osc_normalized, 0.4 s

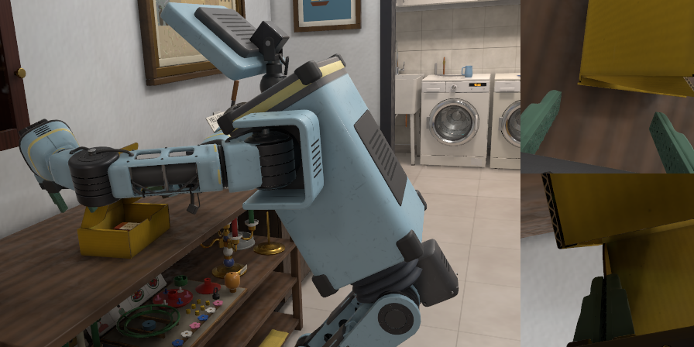R 565 -113 917, 96 1 -27, -2 100 -2, 2. L 624 135 946, -10 -36 -93, -99 7 8, 85. Base. Camera -244 1238 1344, 31 -92 -25, -95 -31 -5

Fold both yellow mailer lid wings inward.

[0.000, 0.000, 0.000, 0.000, 0.000, 0.000, 0.99, 0.008, -0.147, -0.020, 0.000, 0.000, 0.000, -0.55, 0.000, 0.000, 0.000]
